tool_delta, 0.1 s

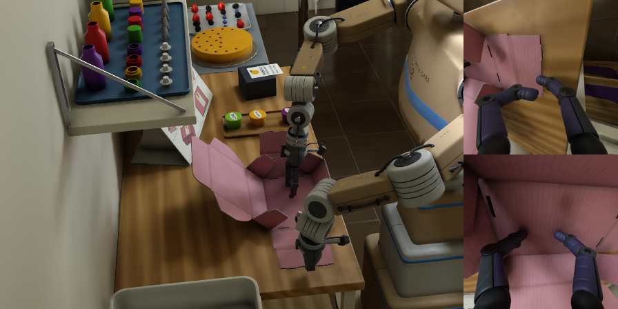R 99 1215 1497, -14 98 -13, 10 -12 -99, 44, tips 0 -31 146, 0 30 147. L 121 1199 1189, -2 90 43, 6 43 -90, 0, tips 0 0 146, 0 -12 108. Base. Camera 1237, -3 59 81, 100 6 0

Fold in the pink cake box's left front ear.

R502498508498501500507t500494502i500500500 L500508516500500500500t500500500i500500500 B500500500
